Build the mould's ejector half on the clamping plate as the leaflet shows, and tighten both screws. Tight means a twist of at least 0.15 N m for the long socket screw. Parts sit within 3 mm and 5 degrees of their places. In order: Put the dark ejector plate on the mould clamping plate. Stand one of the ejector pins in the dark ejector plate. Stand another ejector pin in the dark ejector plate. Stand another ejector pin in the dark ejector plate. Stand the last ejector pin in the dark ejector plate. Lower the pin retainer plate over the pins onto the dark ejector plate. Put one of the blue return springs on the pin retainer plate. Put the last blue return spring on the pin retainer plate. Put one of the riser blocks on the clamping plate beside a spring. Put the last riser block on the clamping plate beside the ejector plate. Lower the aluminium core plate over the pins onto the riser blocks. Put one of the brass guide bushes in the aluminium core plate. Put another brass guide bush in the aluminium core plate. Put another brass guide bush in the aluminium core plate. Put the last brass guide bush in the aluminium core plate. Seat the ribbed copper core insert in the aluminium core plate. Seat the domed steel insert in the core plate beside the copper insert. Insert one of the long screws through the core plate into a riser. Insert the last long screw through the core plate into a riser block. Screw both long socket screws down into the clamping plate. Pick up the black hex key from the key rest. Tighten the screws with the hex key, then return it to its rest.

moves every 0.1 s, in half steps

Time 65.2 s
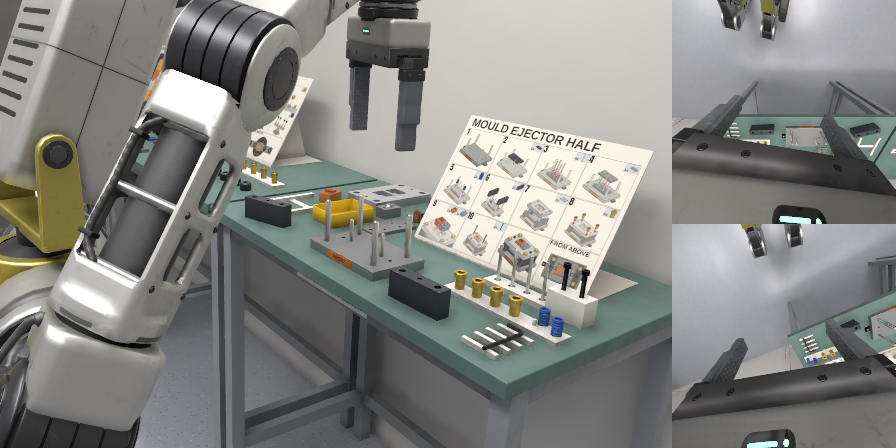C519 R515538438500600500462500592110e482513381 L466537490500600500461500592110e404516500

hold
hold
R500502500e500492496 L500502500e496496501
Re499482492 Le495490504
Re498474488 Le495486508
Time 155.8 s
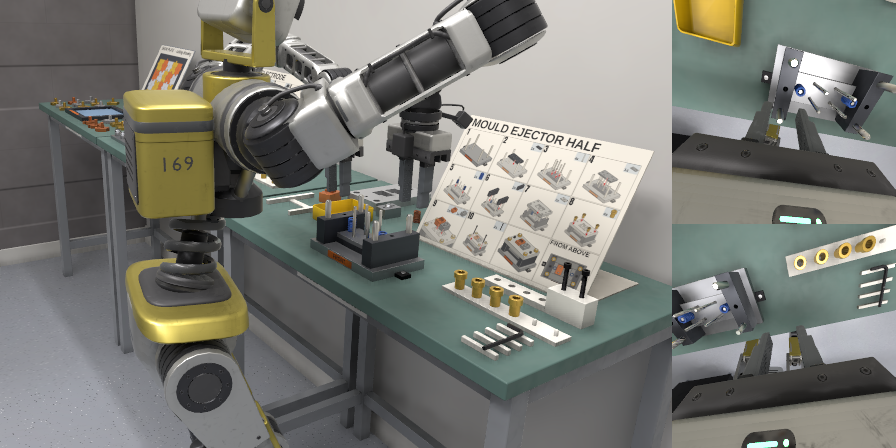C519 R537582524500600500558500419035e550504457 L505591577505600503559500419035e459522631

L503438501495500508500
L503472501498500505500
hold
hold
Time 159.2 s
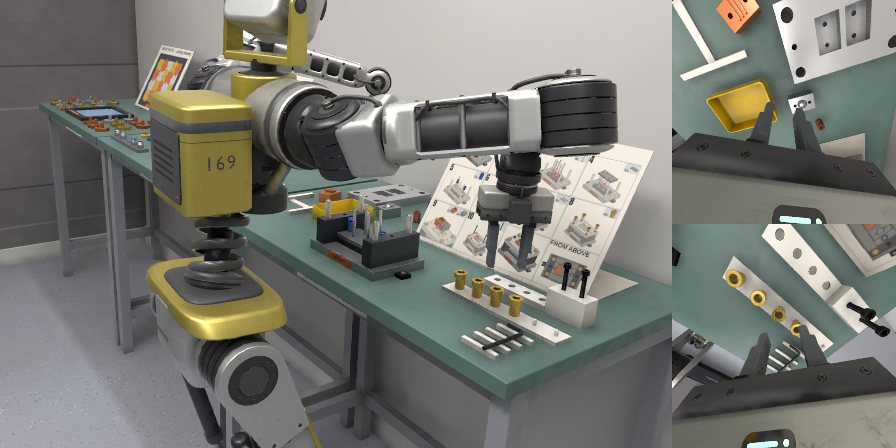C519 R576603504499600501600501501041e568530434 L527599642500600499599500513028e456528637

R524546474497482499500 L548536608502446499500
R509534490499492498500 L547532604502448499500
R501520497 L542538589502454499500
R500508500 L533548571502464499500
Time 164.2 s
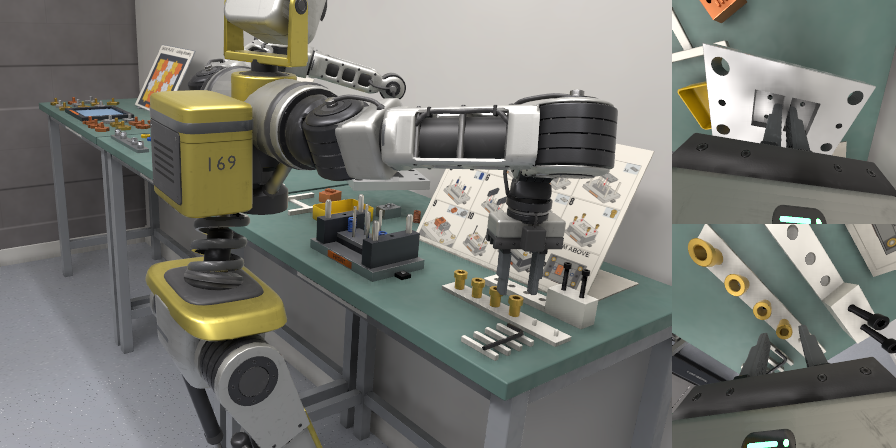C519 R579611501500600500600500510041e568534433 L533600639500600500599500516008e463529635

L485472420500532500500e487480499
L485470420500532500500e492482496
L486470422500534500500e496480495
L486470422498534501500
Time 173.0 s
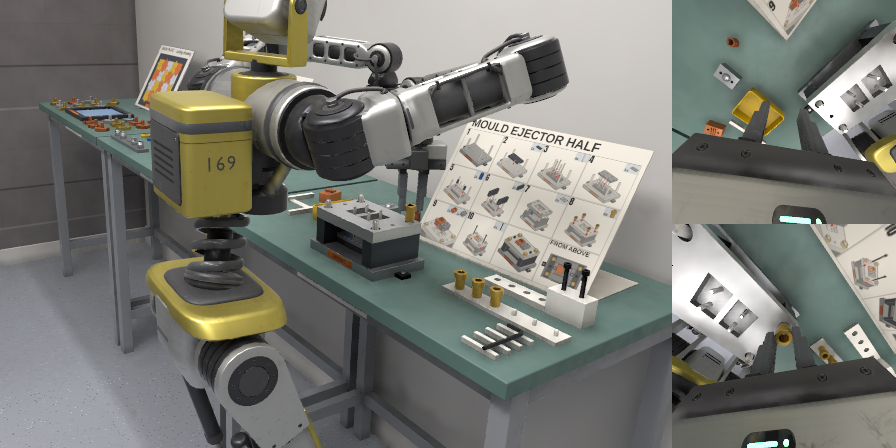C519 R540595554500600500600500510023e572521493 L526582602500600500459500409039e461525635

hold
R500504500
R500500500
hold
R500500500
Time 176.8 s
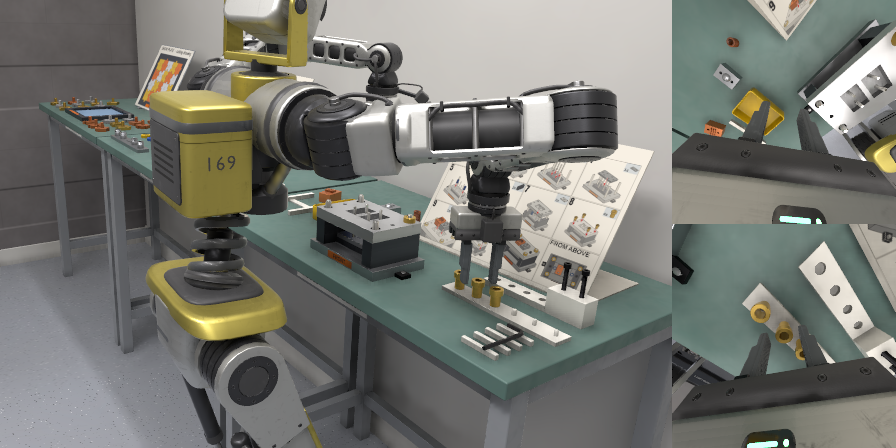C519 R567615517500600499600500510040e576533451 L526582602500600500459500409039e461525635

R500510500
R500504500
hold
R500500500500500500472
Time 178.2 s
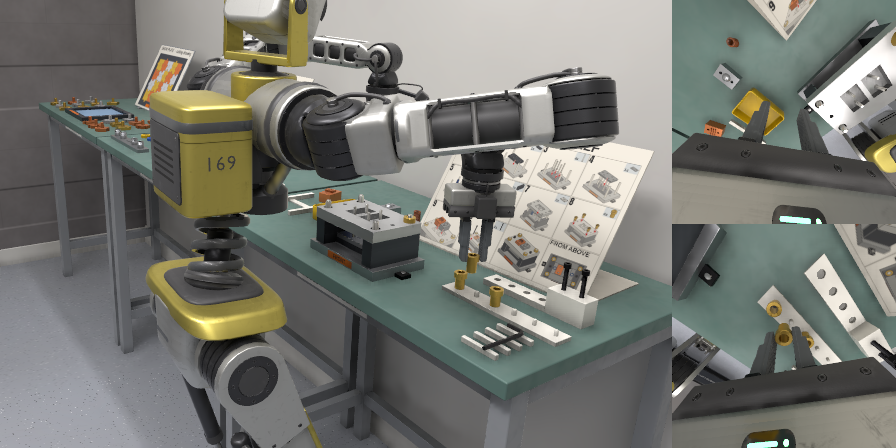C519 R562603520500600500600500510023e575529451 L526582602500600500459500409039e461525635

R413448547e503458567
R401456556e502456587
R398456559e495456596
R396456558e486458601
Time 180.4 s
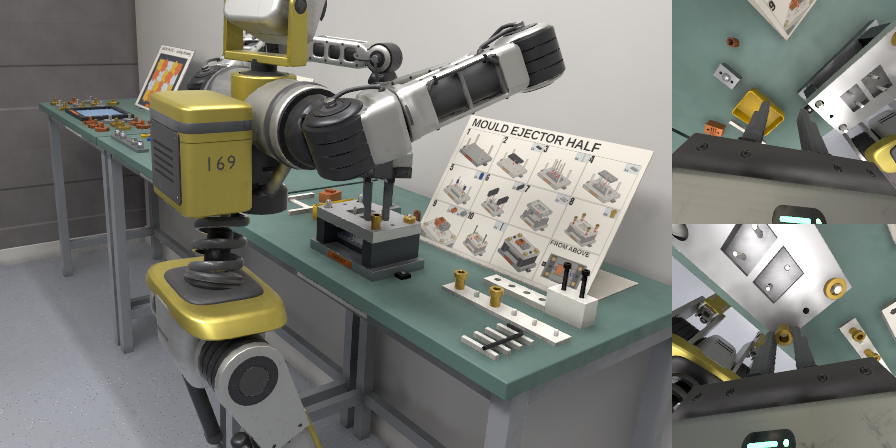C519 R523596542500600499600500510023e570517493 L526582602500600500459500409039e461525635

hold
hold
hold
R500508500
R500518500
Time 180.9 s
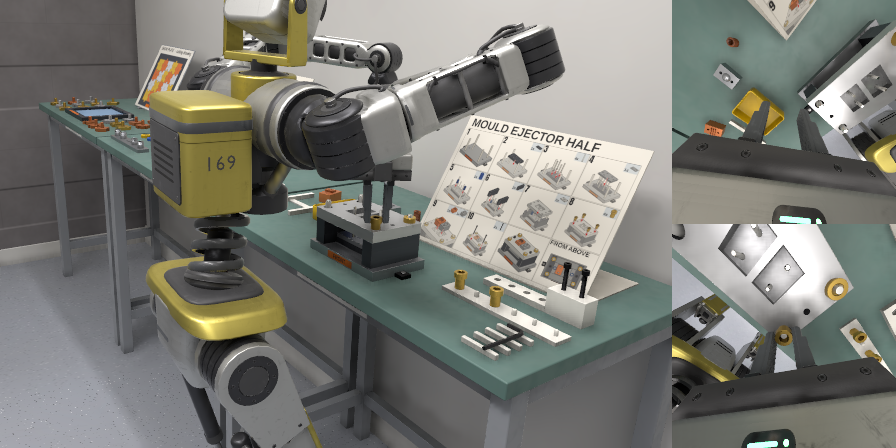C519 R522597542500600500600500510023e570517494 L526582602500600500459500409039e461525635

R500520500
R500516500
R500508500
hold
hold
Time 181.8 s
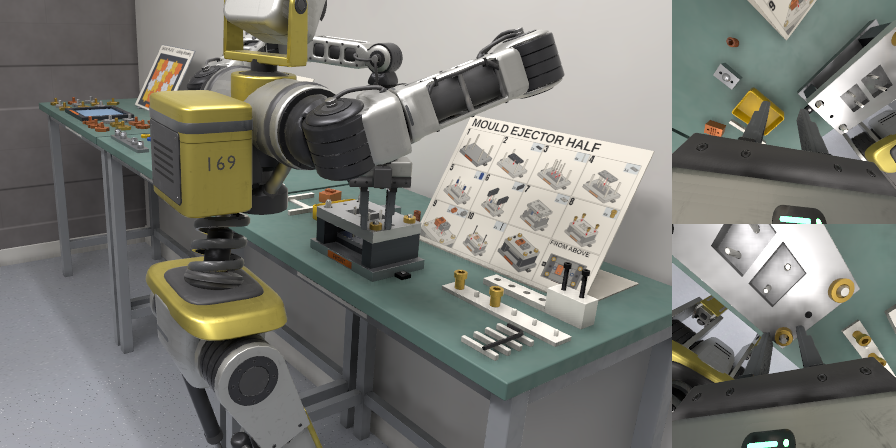C519 R523600542500600499600500510034e570519495 L526582602500600500459500409039e461525635

R500482500
R501466497 L501500497
R510448488 L508502486
R523438470e505468438 L514506469
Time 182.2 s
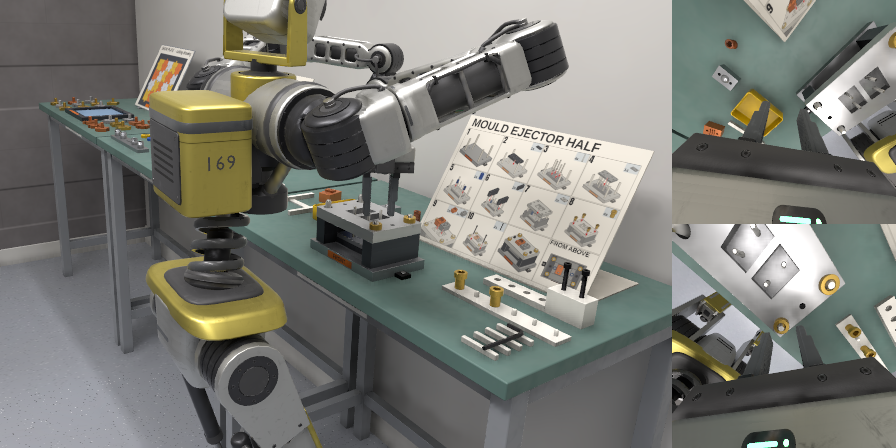C519 R524591541500600500600500510034e570516491 L527582600500600500459500409039e462524634

R547448442e513478402 L525512442e551488481
R565466416500500500503e518500370 L538518418e572486471
R576478401e511518351 L547522402
R580482398e495528344 L550524392
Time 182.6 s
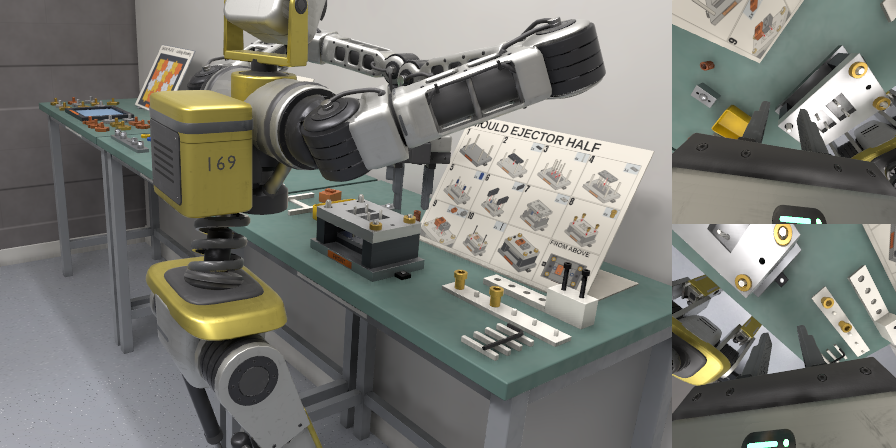C519 R538584523500600500600500510037e573515465 L535587582500600500459500409039e477522628

R580480398e480538343 L549524390
R580480398e465548353 L549522390
R580480398e452554364 L550522392
R581480397497500499503 L550522392
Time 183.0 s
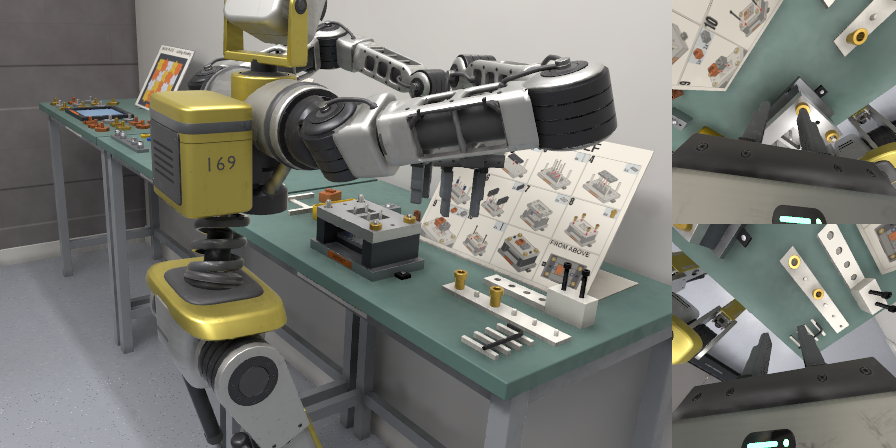C519 R555579501500600501600500510037e565525432 L546592559500600501459500409039e497523614

R581480397 L550524392
R578484401 L550524392
R567496416 L548528395
R551510436 L545536402
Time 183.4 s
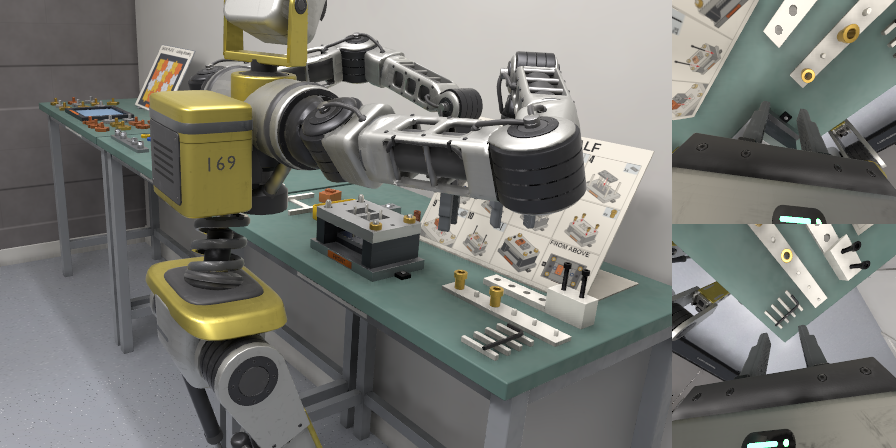C519 R570577481500600500600500510040e553538414 L556597535500600500459500409039e512527594

R531524463 L534554425
R515532484 L525566452
R507522495 L513558478
R502508499500500500500 L506540493
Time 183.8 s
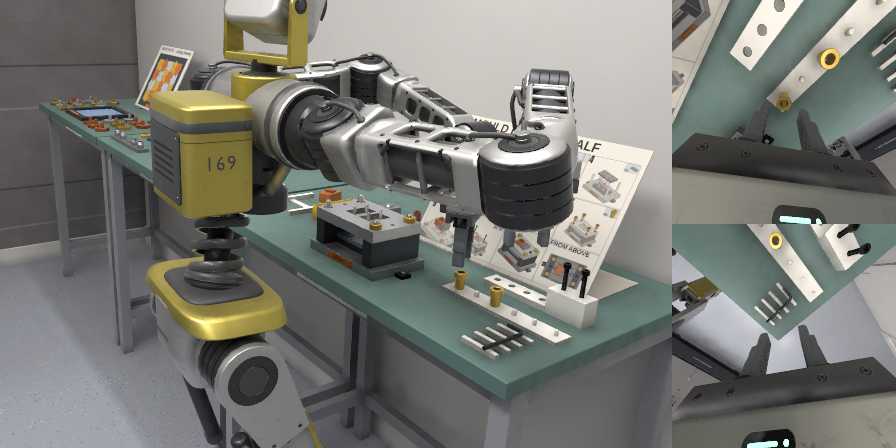C519 R573582478500600500600500510040e550541411 L561609526500600500459500409039e518536581

L502520499
hold
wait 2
R500500500
L500502500
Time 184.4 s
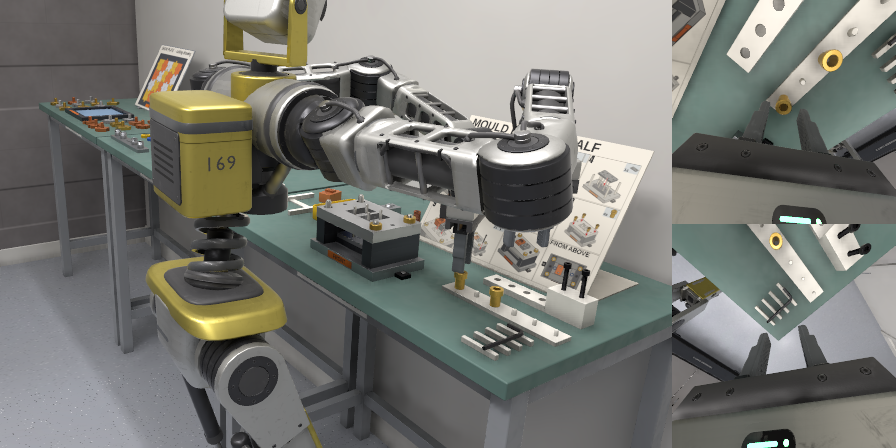C519 R573582478500600500600500510040e550541411 L561611526500600500459500409039e518537581

L501510502
L501520502
L501522502
L500518500
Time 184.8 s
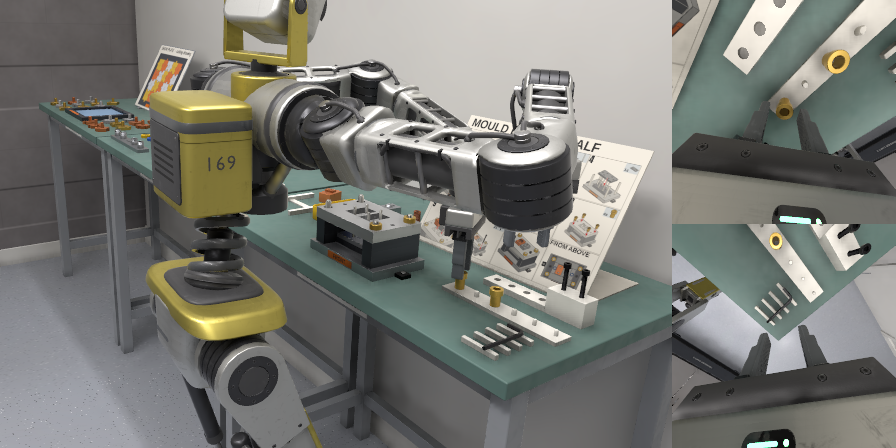C519 R573582478500600500600500510040e550541411 L561615526500600500459500409039e518539581

L500512500
hold
hold
L500498500500500500473
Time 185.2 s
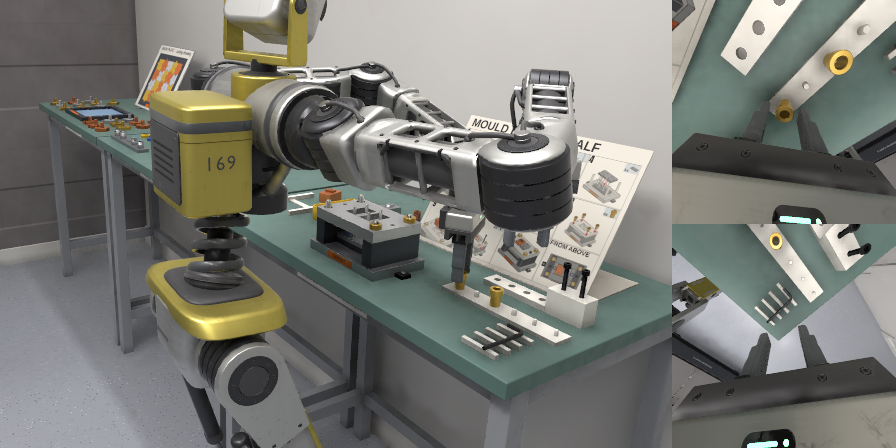C519 R573582478500600500600500510040e550541411 L561616526500600500459500409039e518540581

hold
L500500500
hold
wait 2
L500486500
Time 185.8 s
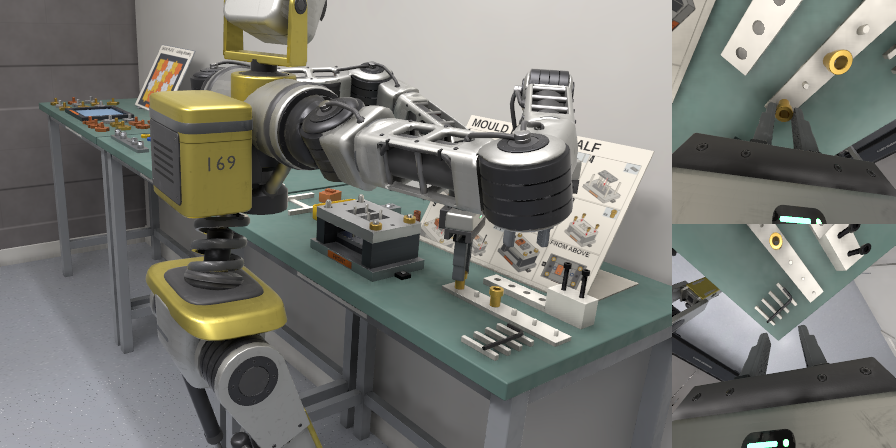C519 R573582478500600500600500510040e550541411 L561616526500600500459500409023e518540581

L498466501
L492440512
R501502502 L481422524
R500508513 L465420549
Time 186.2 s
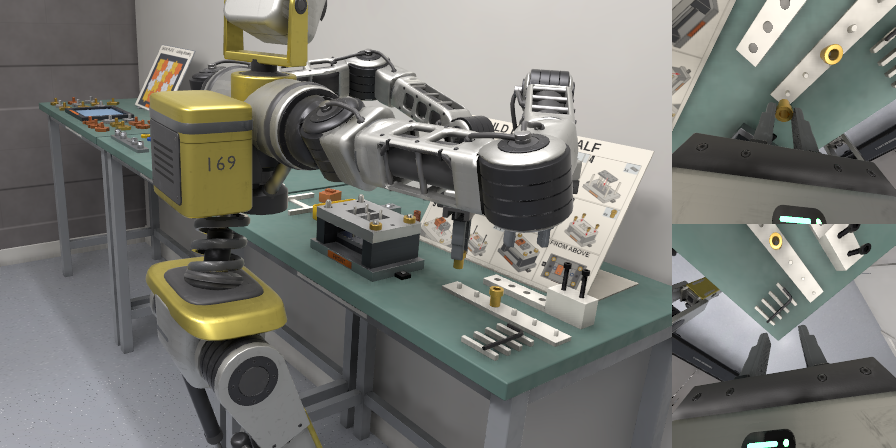C519 R573582478500600500600500510040e550541411 L559604529501600500459500409023e516533585

R500520528 L449428570
R499538556 L441434582e447448586
R501552578e555466556 L438438585e438452585
R502564593e566464574 L435448588
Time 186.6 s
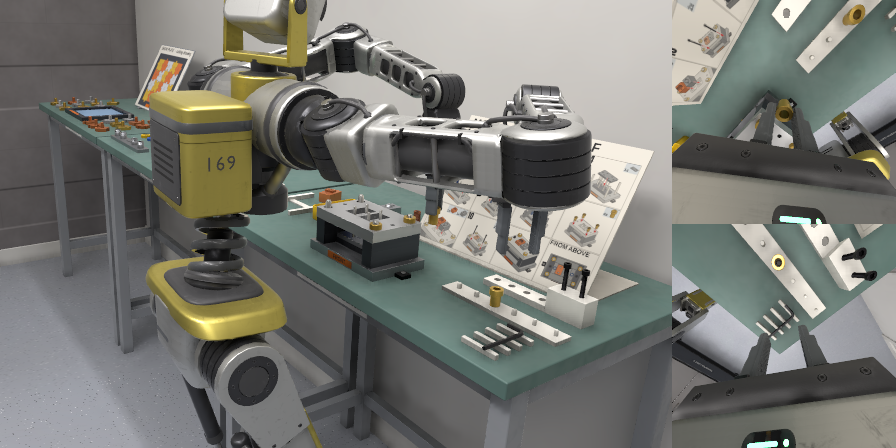C519 R573590489499600499600501510040e558537419 L547589545501600500459501409023e505522603

R502568597e567474588 L432460593
R500574587e558490587 L429478597
R500574568e544500578 L425494598
R500562540e526510548 L425502598
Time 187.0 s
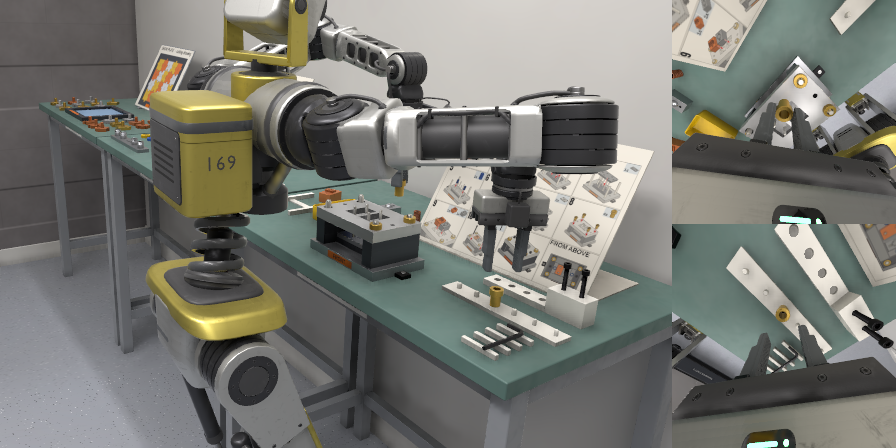C519 R573605507499600499600501510040e570534437 L532584565501600500459500409023e487519621

R502542516 L427506595
R501522504 L435510584
L446512567
L467520542
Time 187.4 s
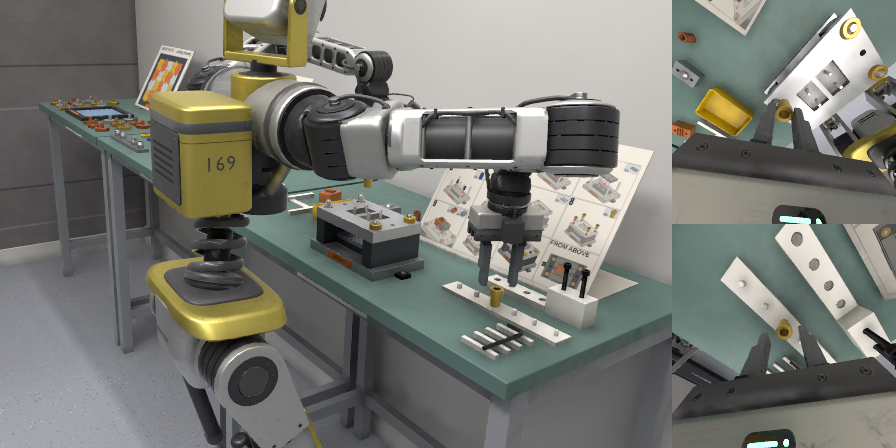C519 R573611509500600500600500510040e572536440 L518585583501600500459500409023e466523633

L484524521
L496518508
hold
hold
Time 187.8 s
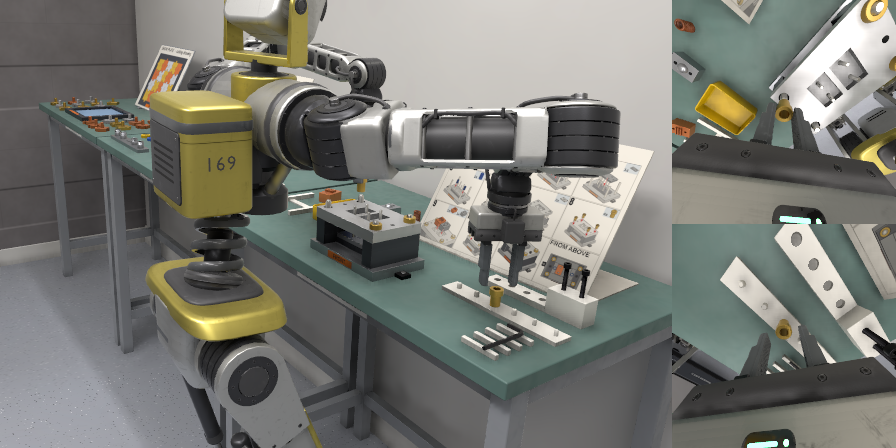C519 R573611509500600500600500510040e572536440 L517589586500600500459500409023e464525634

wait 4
L502502499
L502508499
L500516500
L500522500
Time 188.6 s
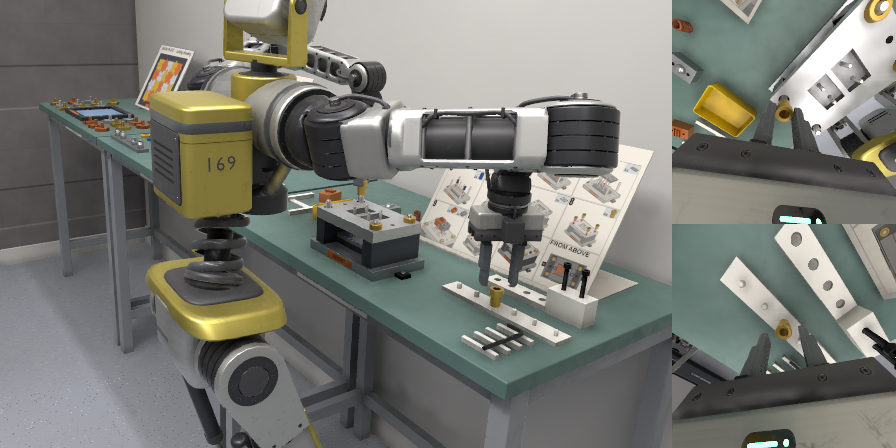C519 R573611509500600500600500510040e572535440 L517591586500600500459500409023e464526634

L500524500
L500524500e504504500
L500520500
L500512500
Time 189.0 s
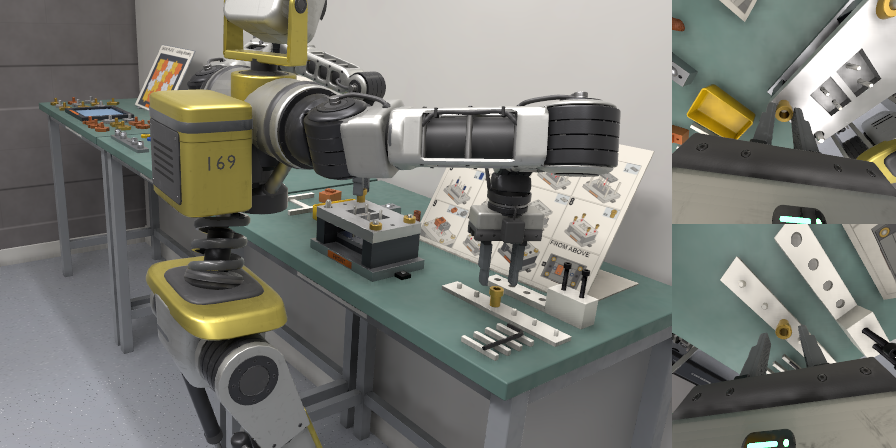C519 R573611509500600500600500510040e572535440 L517596586500600500459500409023e465528635

hold
hold
hold
R499510498 L500508500
R499520498 L500518500
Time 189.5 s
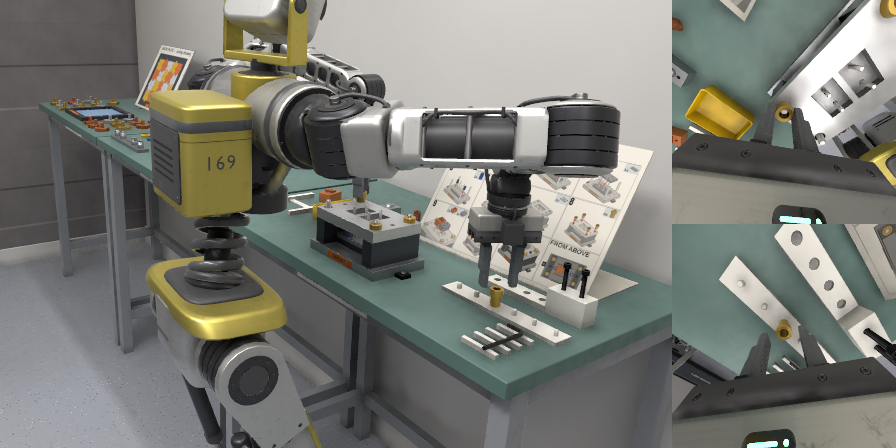C519 R573613509500600500600500510040e572536440 L517597586500600500459500409023e465528635

R499522498 L500520500
R500518500 L500516500
R500510500
hold
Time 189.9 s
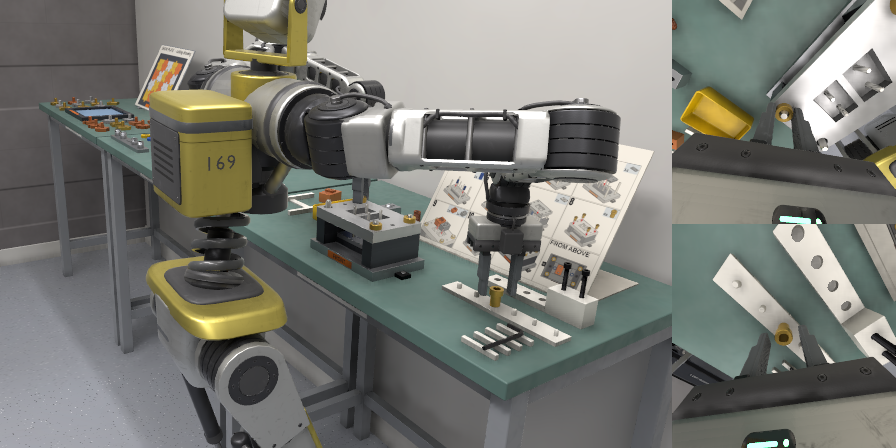C519 R573616509500600500600500510040e572537441 L517600586500600500459500409023e466530635

hold
R500500500500500500472
hold
hold
hold
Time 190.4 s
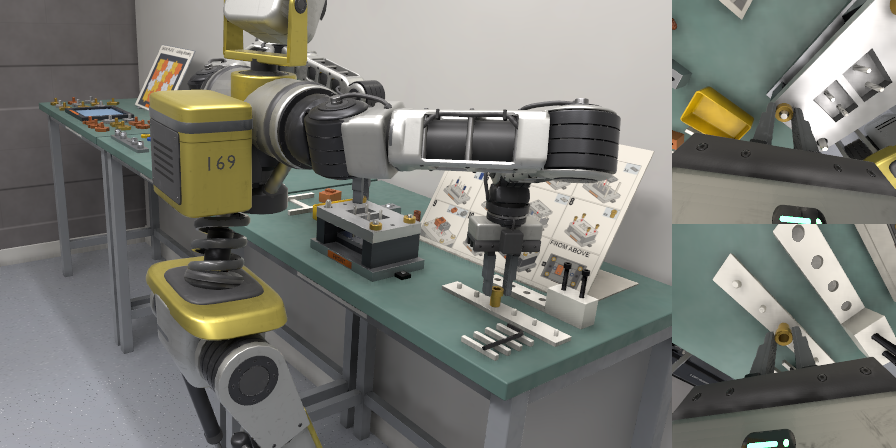C519 R573616509500600500600500510023e572537441 L517600586500600500459500409023e466530635

hold
hold
R500482500 L500502500500500500511
R497460503 L500500500
R487432511
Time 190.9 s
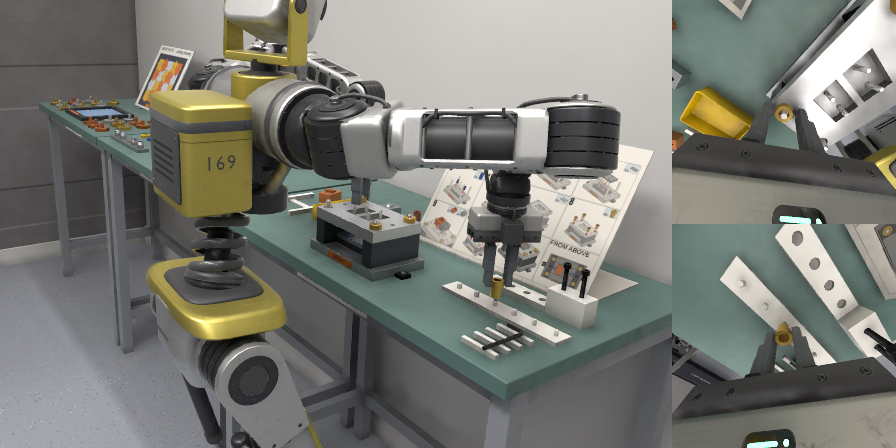C519 R573610509500600500600500510023e572536440 L517600586500600500459500409034e466530635

R473416525 L500496500
R445426548e510458545 L500482500
R421448570e518456578 L499466503
R406466582e519460604 L495454517
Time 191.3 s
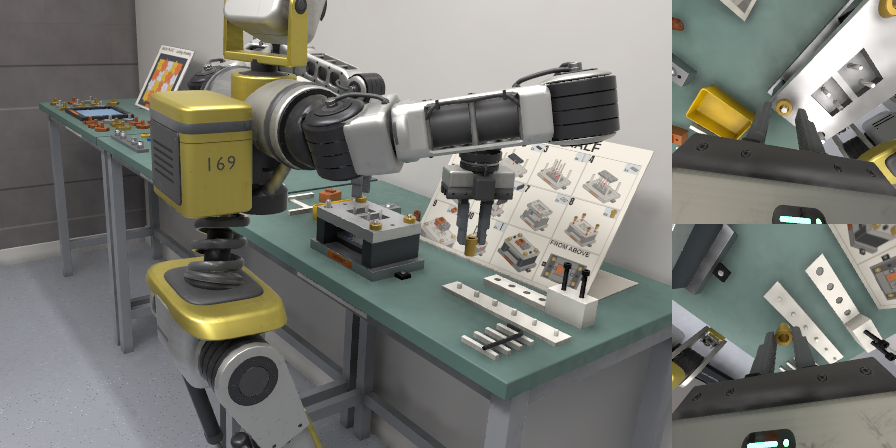C519 R560596521500600500600500510023e574528449 L516595586500600500459500409034e465528635

R402474586e513464617 L492450535500502500507
R400476588e503466625 L486472567500506500500
R400476588e490470629 L479500598500508500506
R401476590e479474627 L474516619500510500500
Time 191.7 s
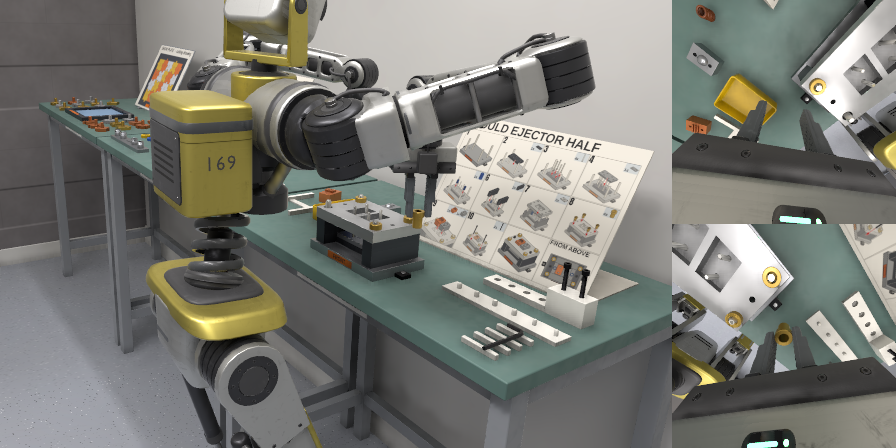C519 R538591539500600499600500510023e575520476 L513591603500600500455500411048e452529637

R400476588e466476626 L472520626500510500506
R402476587e455478619 L472522626501510502500
R402476587 L473522627503510501506
R402476587 L473522627502510499500
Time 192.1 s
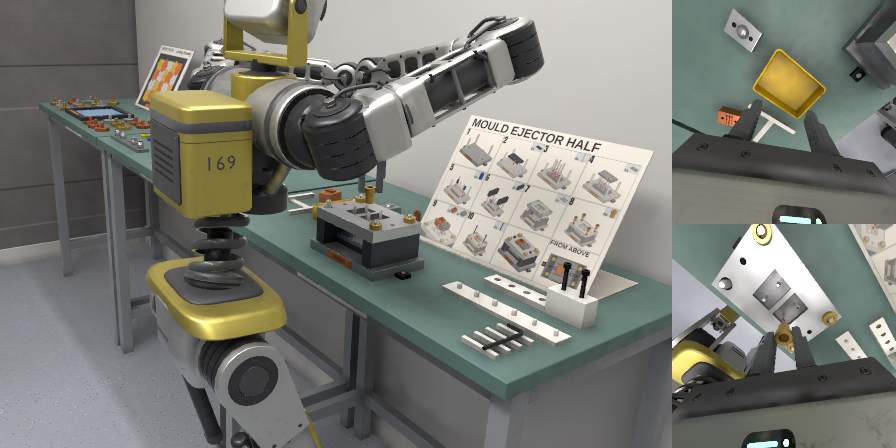C519 R517586558500600499600500510023e565515503 L507595630500600500448500414060e437535638

R403478585 L473522627502510499506
R418492573 L472524626500510500500
R437508555 L474528620502510499500e496504500
R466524534 L482548596502508499500
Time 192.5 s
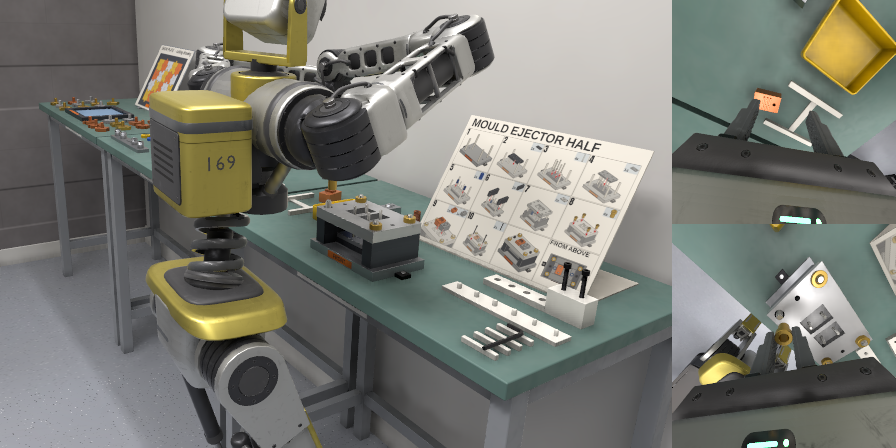C519 R501585572500600499600500510023e551516521 L501601656500600499443500418066e432538637

R487532516 L489562568503506501500
R500522504 L494562536503504501500
R500508500 L499546513502502499503
L501524502
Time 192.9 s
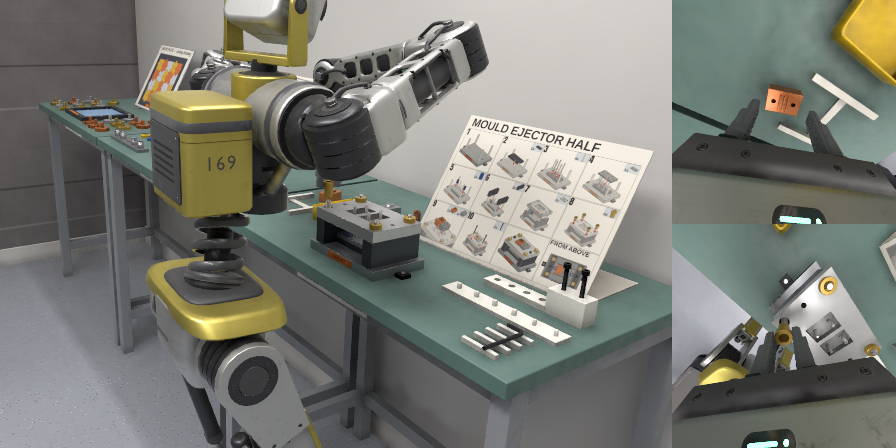C519 R500589573500600500600500510023e549518523 L499613663500600500441499420069e434541638

L502508499
hold
hold
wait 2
R503500501
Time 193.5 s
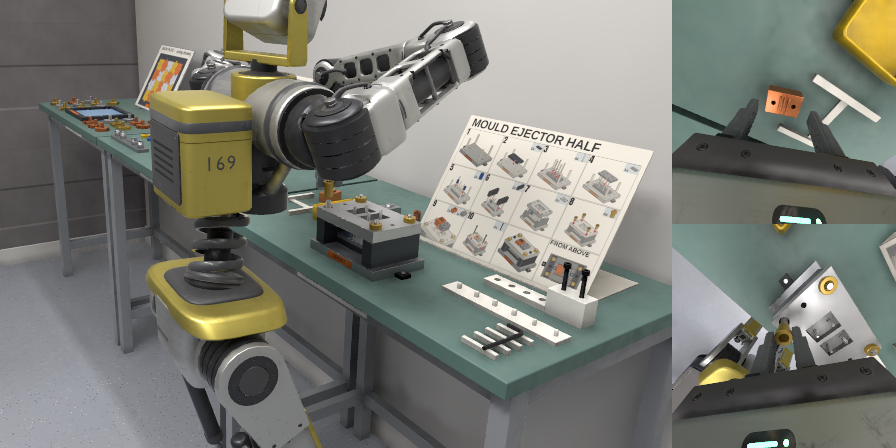C519 R500589573500600500600500510023e549518523 L500613663500600500441500420069e434541638

hold
R502508499
R500516500
R500522500
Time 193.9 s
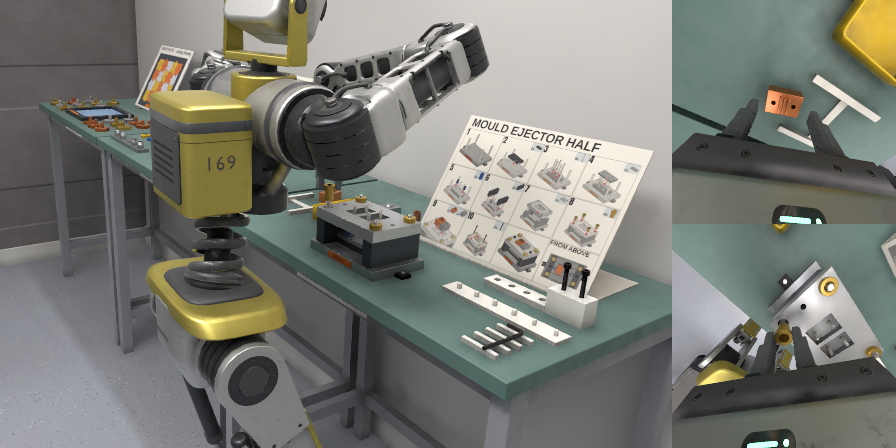C519 R500591573500600500600500510023e550519524 L500613663500600500441500420069e434541638

R500524500
R500524500
R500520500
R500512500
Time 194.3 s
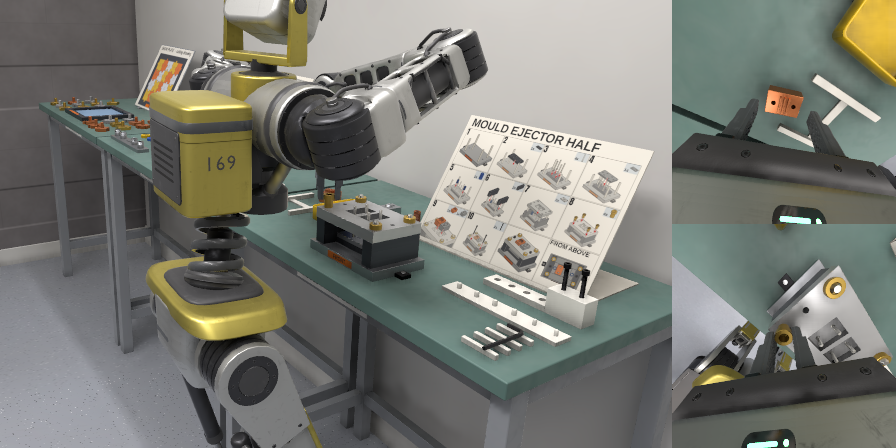C519 R500596573500600500600500510023e550521525 L500613663500600500441500420069e434541638

hold
hold
hold
R500510500 L504514499
R500518500 L506528500
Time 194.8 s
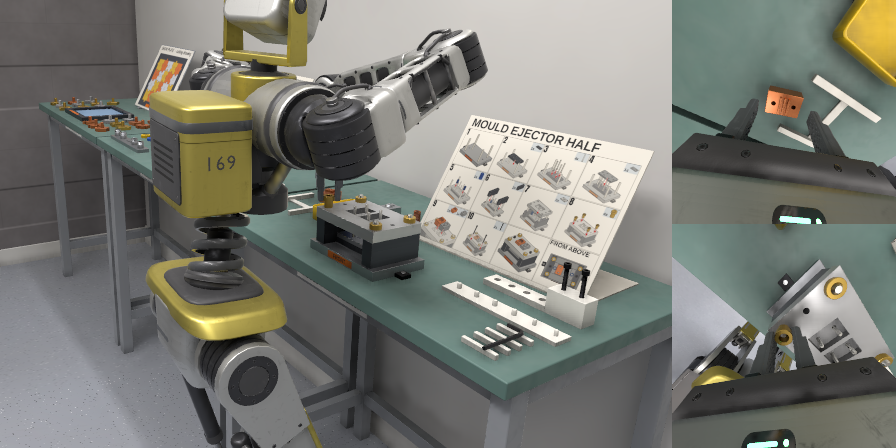C519 R500597573500600500600500510023e550522525 L500614663500600500441500420069e435541638

R500520500 L504532500
R500514500 L500526500
R500508500 L500516500
L500506500
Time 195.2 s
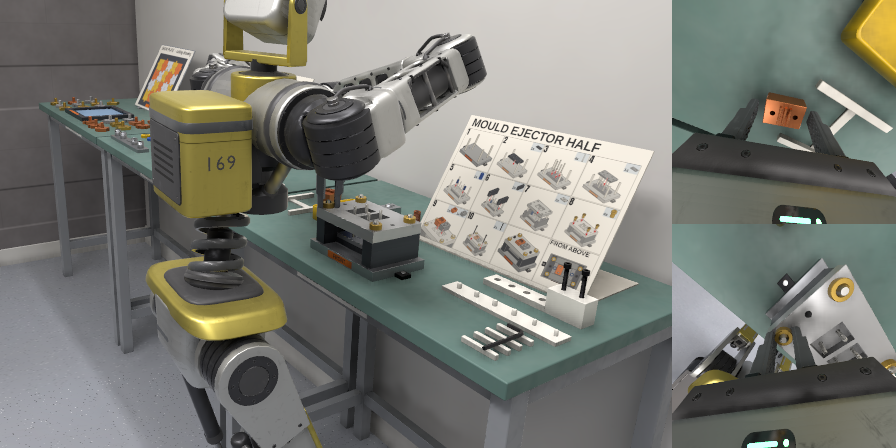C519 R500600573500600500600500510023e549523526 L501620663500600500441500420069e436543638

hold
L500500500500500500471
hold
L500500500
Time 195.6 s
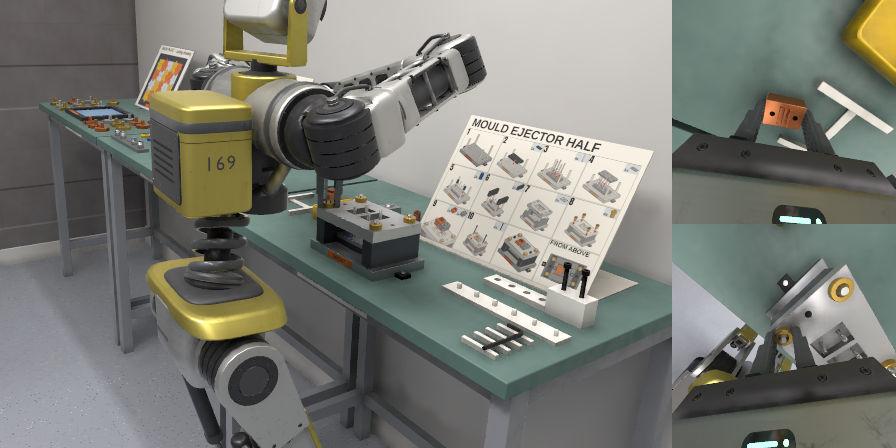C519 R500600573500600500600500510023e549523526 L501620663500600500441500420051e436543639

hold
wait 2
R500502500500500500511
R500500500 L500496500
L500482500
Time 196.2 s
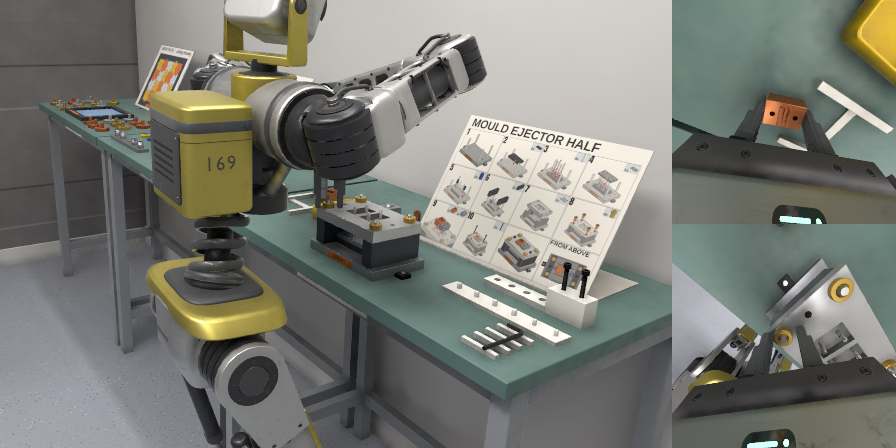C519 R500600573500600500600500510034e549523526 L500620663500600500441500420051e436543638

R500496500 L500462496
R500482500 L504436477500502500500
R503464497 L509420454500504500500
R515450488 L515428420500508500500
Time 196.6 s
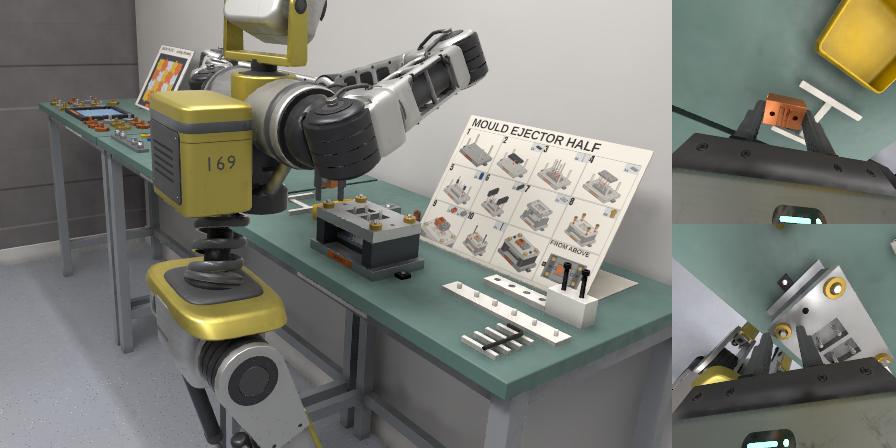C519 R501595573500600500600500510034e550521525 L502606656500600500439500421051e433540638

R530446478 L518448393500510500500
R559466459 L521462377500512500500e502484499
R585488441 L522466375498512501500e520478501
R601502428 L523470372498512501500e533480503
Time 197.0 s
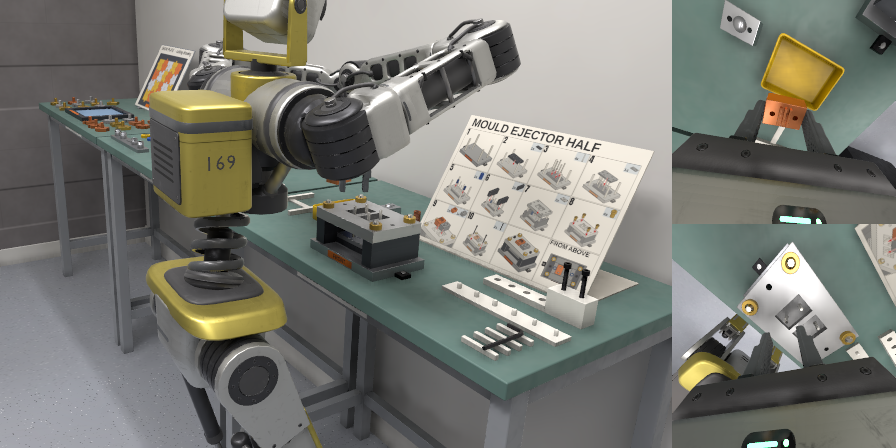C519 R515589563500600500600500510034e559517513 L506598630500600500432500427051e434537638

R607506426500500500497 L521470373498512501500e546480502
R609508426 L521470373500512500500e556476503
R608508424 L521468373500512500500e570466498
R608506424 L521470373498512501500
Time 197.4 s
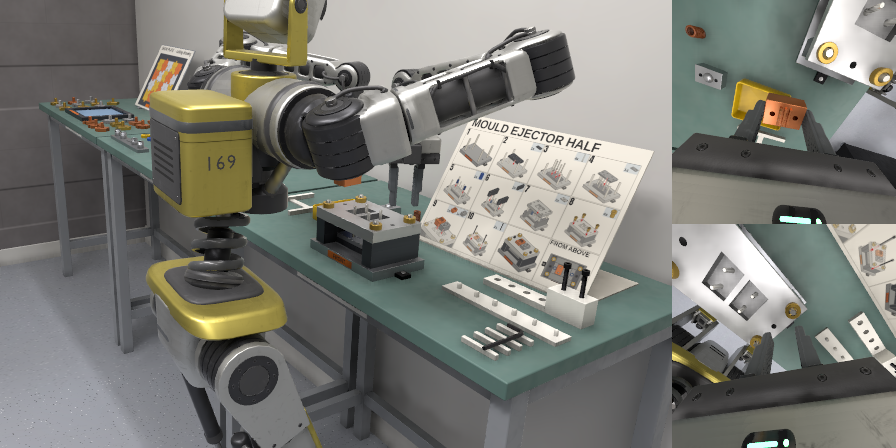C519 R538590547500600501600500510031e572519488 L510592603500600501426501433051e445531638

R608506424e522512385 L521470373498512501500
R609506426 L521468373498512501500
R609506426 L521472377498510501500
R609506426 L517488396497508499500
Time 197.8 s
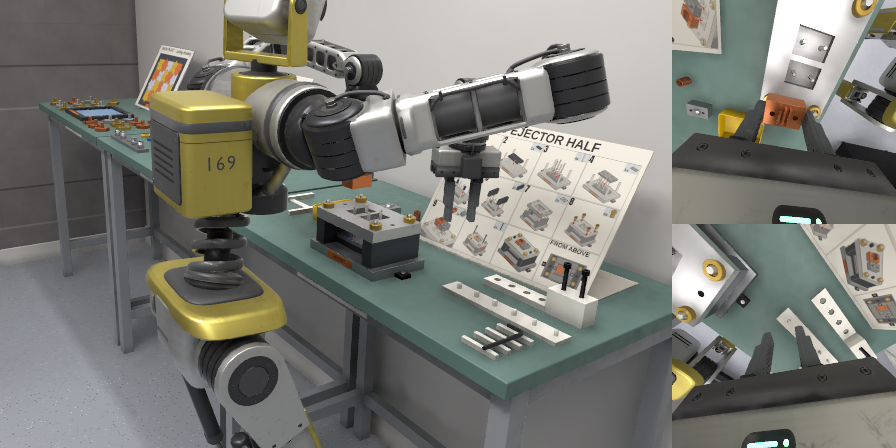C519 R562592531499600501600500510031e575523463 L515586577500600501421500439051e466523633

R607506426497500499497 L513506420499508498500e573482467
R607506426497500499497 L509522454e549496477
R609506426 L505528479498502501500e526508490
R609506426 L502520493e508510499
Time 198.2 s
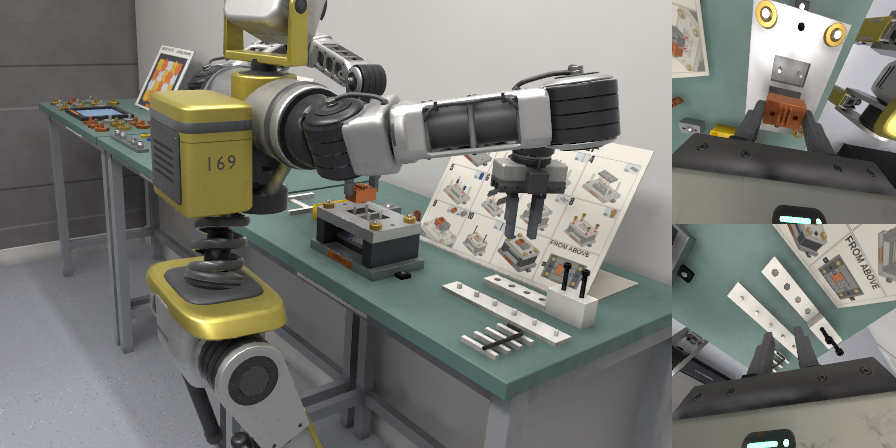C519 R585593514500600500600501510028e573528446 L516591569500600500419500442051e477522628

R605506427
R595506433
R580508445 L500498500
R553516465
